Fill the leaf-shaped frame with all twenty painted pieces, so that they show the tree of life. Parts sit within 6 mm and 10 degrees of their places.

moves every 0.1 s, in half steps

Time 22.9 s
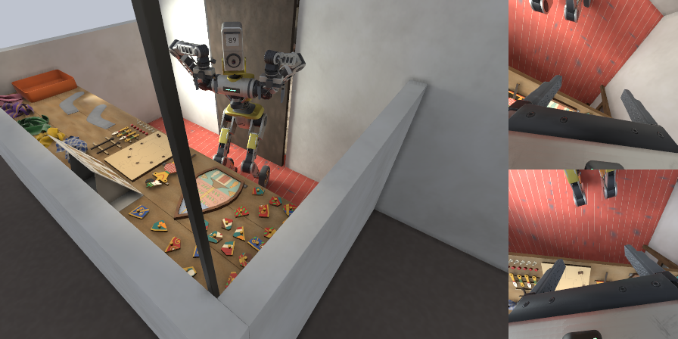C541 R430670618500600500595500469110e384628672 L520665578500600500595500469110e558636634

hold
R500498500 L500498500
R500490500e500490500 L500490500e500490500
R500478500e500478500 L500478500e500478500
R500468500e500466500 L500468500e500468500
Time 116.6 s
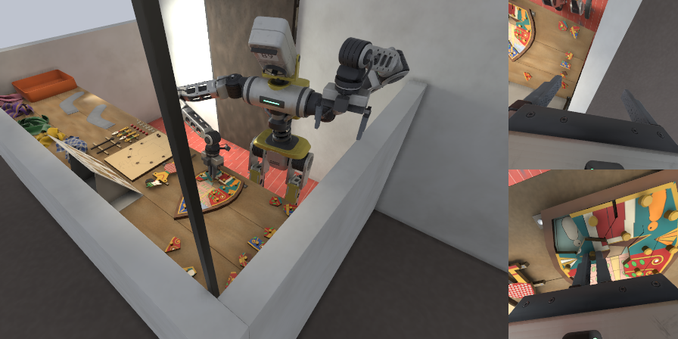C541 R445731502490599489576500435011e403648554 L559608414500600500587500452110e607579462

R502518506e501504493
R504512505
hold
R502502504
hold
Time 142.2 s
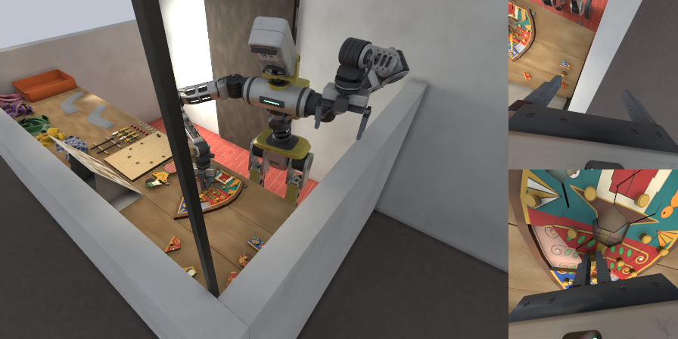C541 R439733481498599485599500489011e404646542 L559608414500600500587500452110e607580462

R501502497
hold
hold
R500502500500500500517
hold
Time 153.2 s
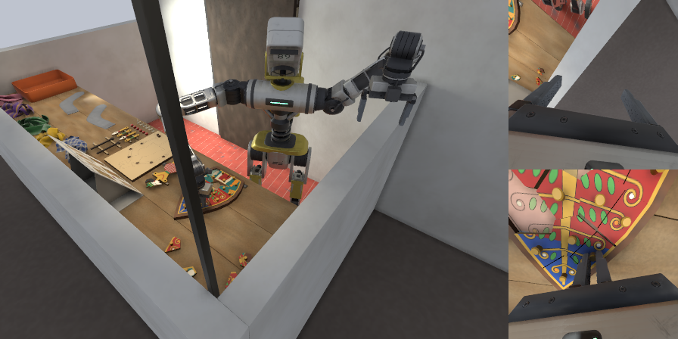C541 R439733456500600501597500475011e406644510 L594608428500600500598500479110e626579488

R502502498500500500517
hold
R500502500
hold
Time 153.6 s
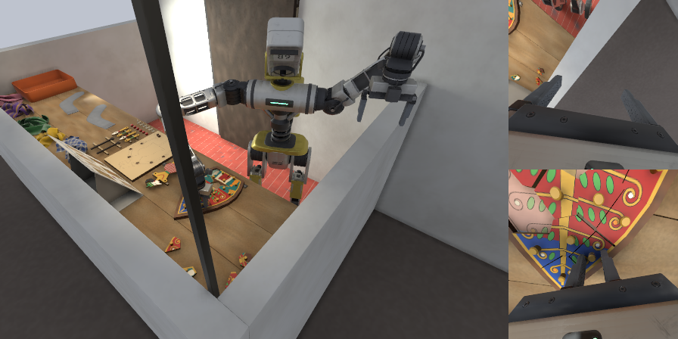C541 R439734455500600501597500475028e406644509 L594608428500600500598500479110e626579488

R500496500
R500484500
R503466494498500500500
R523452472496498500500e503478486
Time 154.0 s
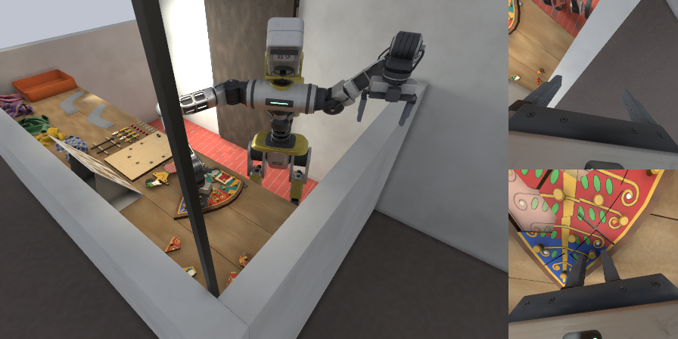C541 R439730455500600500597500475028e405643510 L594608428500600500598500479110e626579488

R545448443492494503510
R564464417490492503500
R575486402488490503500
R580498400488490503500
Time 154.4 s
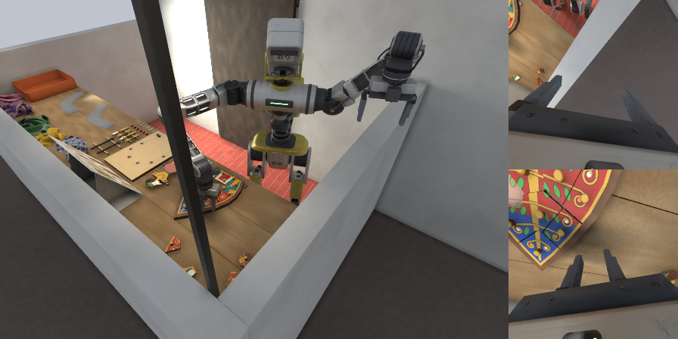C541 R451723439498600493598500480038e412641497 L594608428500600500598500479110e625579488

R580500398486490501500
R580500398484490502500
R580500398484490502500
R580500398486490501500
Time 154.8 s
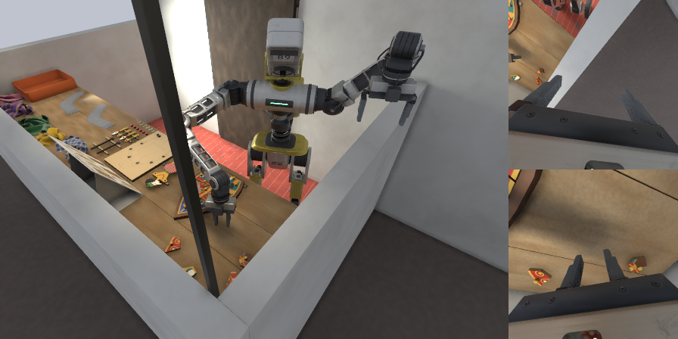C541 R468723418498599483599500488038e427644480 L594608428500600500598500479110e625579488

R580500398486490501500
R580504398486490501500
R575514402486490501500
R559534424488492501500
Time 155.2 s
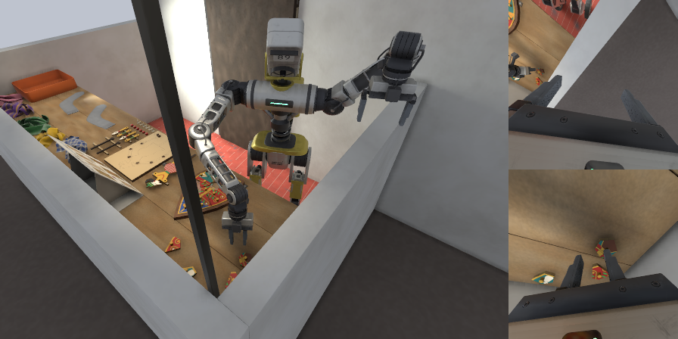C541 R485724396499597474600500495038e449649468 L594608428500600500598500479110e625579488

R539550450490496501500
R518548474
R503536492
R496524498
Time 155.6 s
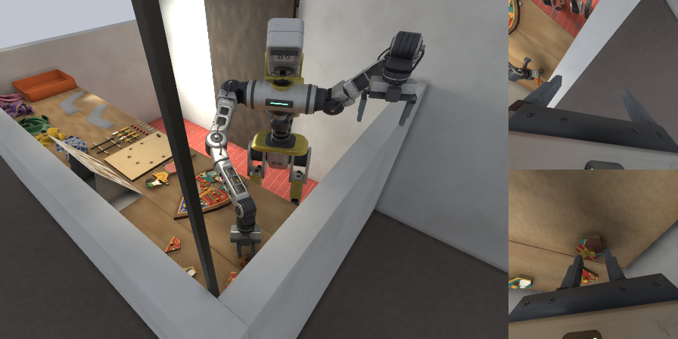C541 R491733390499596471600500496038e462656467 L594608428500600500598500479110e625579488

R496514500
R498508500
hold
hold
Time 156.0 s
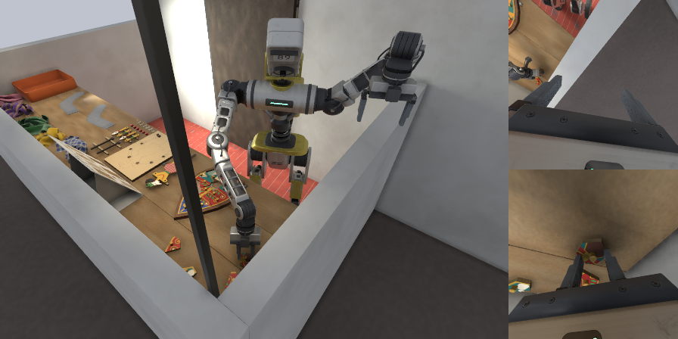C541 R491735390499595470600500496038e463657467 L594608428500600500598500479110e625579488

hold
R500500500500500500462
hold
hold
hold
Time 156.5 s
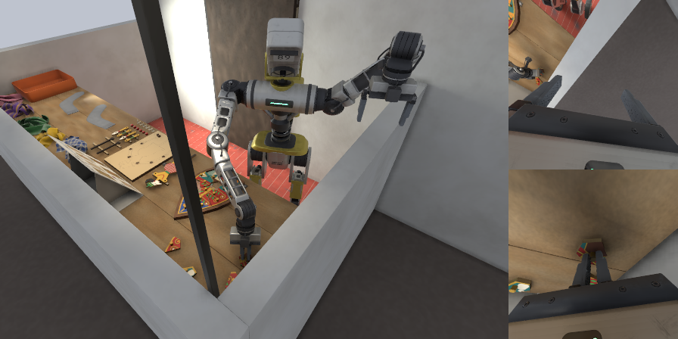C541 R491735390499595470600500496011e463657467 L594608428500600500598500479110e625579488

R500492500
R500476500
R493458513500498500500
R486444538500494500500
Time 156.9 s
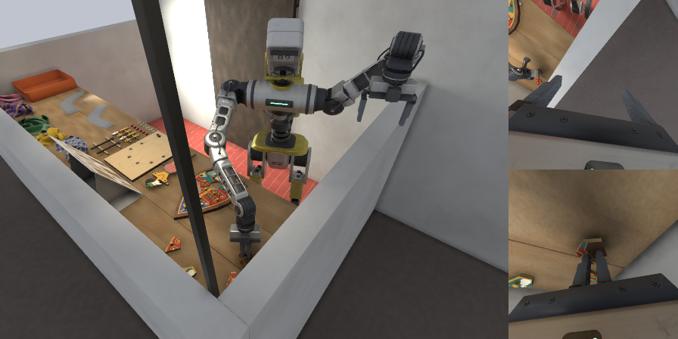C541 R490731391499595470600500497011e459654467 L594608428500600500598500479110e625579488

R472444565500492500500
R463462590502488500500
R456482607502486500500e392464549
R453494613502486500500
